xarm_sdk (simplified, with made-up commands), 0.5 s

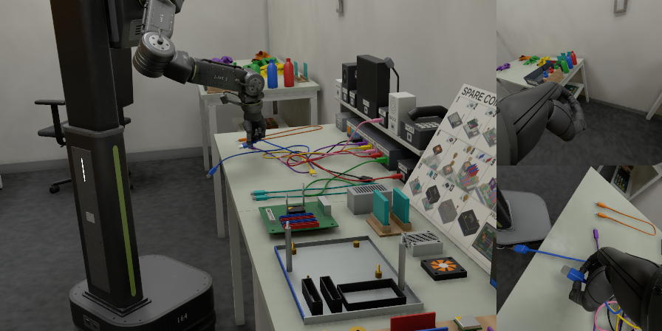R 116 -481 43, -36 -26 -90, 73 52 -44, 2, tips 15 29 89, 15 49 92, 6 37 55, -8 34 50, -18 34 45. L 419 303 261, 4 -50 -87, -100 -9 0, 0, tips 14 -36 90, 16 -46 92, 5 -37 57, -8 -35 51, -18 -34 46. Base. Camera -1124 -1626 519, 70 65 -30, 67 -74 -6
right.set_servo_cartesian([116.1, -481.4, 43.1, -153.8, 0.5, 125.3])
right.set_gripper_position(20)
right.move_thumb(15.2, 28.6, 89.2)
right.move_index(15.1, 49.4, 91.9)
right.move_middle(5.7, 36.6, 54.8)
right.move_ring(-8.2, 33.7, 49.8)
right.move_little(-17.9, 33.8, 44.8)
left.set_servo_cartesian([419.3, 303.2, 261.3, 179.8, -29.9, -84.6])
left.set_gripper_position(0)
left.move_thumb(14.4, -36.4, 89.7)
left.move_index(16.1, -45.7, 91.5)
left.move_middle(5.5, -36.5, 57.4)
left.move_ring(-8.4, -34.9, 51.3)
left.move_little(-18.3, -33.8, 46.4)
base.move(0.0, 0.0, 0.0)

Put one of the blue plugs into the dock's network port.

right.set_servo_cartesian([158.2, -449.9, 59.0, -166.6, -12.2, 97.2])
right.set_gripper_position(0)
right.move_thumb(18.1, 51.2, 74.2)
right.move_index(21.2, 25.7, 73.0)
right.move_middle(5.7, 37.1, 53.2)
right.move_ring(-8.2, 34.2, 48.4)
right.move_little(-17.9, 34.9, 42.6)
left.set_servo_cartesian([419.5, 303.1, 261.3, 179.8, -30.0, -84.6])
left.move_thumb(14.6, -38.3, 88.7)
left.move_index(16.5, -44.4, 90.7)
base.move(-0.2, -0.2, 0.0)
